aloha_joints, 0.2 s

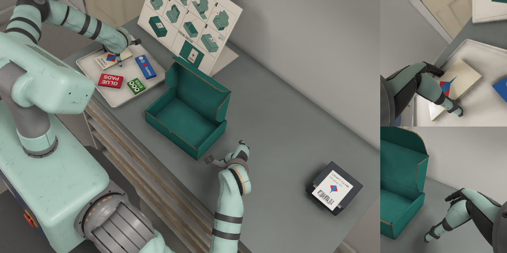R joints 14 42 -7 126 65 -75 65, 464 -197 126, 13 51 -85, 99 0 15, 61, tips 13 -10 103, 13 89 104, 5 37 62. L joints 77 69 -102 90 86 -90 162, 493 443 15, 0 0 -100, -12 -99 0, 81, tips 13 11 103, 18 -89 104, 4 -90 105. Torso joints 250. Base. Camera -15 -462 1110, 39 36 -85, 72 -69 4
[1.342, 1.203, -1.773, 1.574, 1.495, -1.570, 2.820, 1.00, 0.013, 0.011, 0.103, 0.018, -0.089, 0.104, 0.004, -0.090, 0.105, 0.245, 0.731, -0.131, 2.197, 1.132, -1.308, 1.135, 0.75, 0.013, -0.010, 0.103, 0.013, 0.089, 0.104, 0.005, 0.037, 0.062, 0.250, 0.000, 0.000, 0.000]

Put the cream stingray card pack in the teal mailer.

[1.341, 1.203, -1.772, 1.573, 1.495, -1.568, 2.818, 0.95, 0.013, 0.006, 0.104, 0.018, -0.079, 0.105, 0.004, -0.084, 0.105, 0.246, 0.731, -0.131, 2.196, 1.132, -1.309, 1.136, 0.76, 0.013, -0.010, 0.103, 0.013, 0.089, 0.104, 0.005, 0.037, 0.062, 0.250, 0.000, 0.000, 0.000]
